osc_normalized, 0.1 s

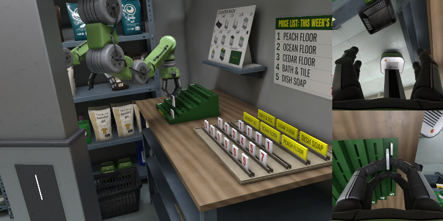R 492 -340 136, -2 0 -100, -42 91 1, 1, tips 18 -8 147, 18 9 147, -18 6 146, -18 -5 146. L 639 102 167, 0 0 -100, 0 -100 0, 126, tips 18 74 147, 18 -74 147, -18 -74 147, -18 74 147. Base. Camera -852 -596 503, 93 20 -31, 18 -98 -9

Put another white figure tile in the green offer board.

[0.042, 0.041, -0.068, 0.000, 0.000, 0.000, 1.00, 0.000, 0.000, 0.000, 0.000, 0.000, 0.000, 0.000, 0.000, 0.000, 0.000, 0.000, 0.000, 0.002, 0.001, -0.001, 0.000, 0.000, 0.000, -1.00, 0.000, 0.000, 0.000, 0.000, 0.000, 0.000, 0.000, 0.000, 0.000, 0.000, 0.000, 0.000, 0.000, 0.000, 0.000]
